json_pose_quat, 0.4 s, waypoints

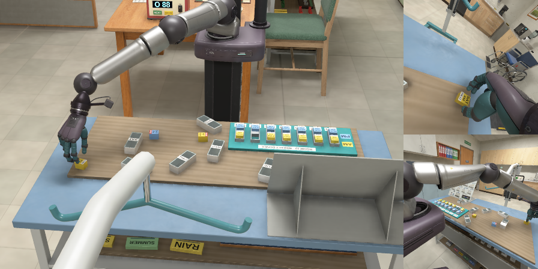R 688 -425 61, -1 1 -100, 96 -26 -1, 38, tips 15 20 125, 24 73 126, 6 73 125, -10 40 66, -21 39 60. Base. Camera 1992 136 1037, -83 -9 -55, -11 99 0
{"arm": {"position": [0.688, -0.425, 0.061], "rotation": [0.005, -0.795, -0.607, 0.001], "gripper": 0.038, "thumb": [0.015, 0.020, 0.125], "index": [0.024, 0.073, 0.126], "middle": [0.006, 0.073, 0.125], "ring": [-0.010, 0.040, 0.066], "little": [-0.021, 0.039, 0.060]}, "base": [0.000, 0.000, 0.000]}

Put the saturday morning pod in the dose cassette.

{"arm": {"position": [0.692, -0.422, 0.042], "rotation": [0.001, -0.795, -0.607, -0.002], "gripper": 0.028, "thumb": [0.015, 0.026, 0.125], "index": [0.024, 0.067, 0.126], "middle": [0.006, 0.068, 0.125], "ring": [-0.010, 0.040, 0.065], "little": [-0.021, 0.039, 0.059]}}
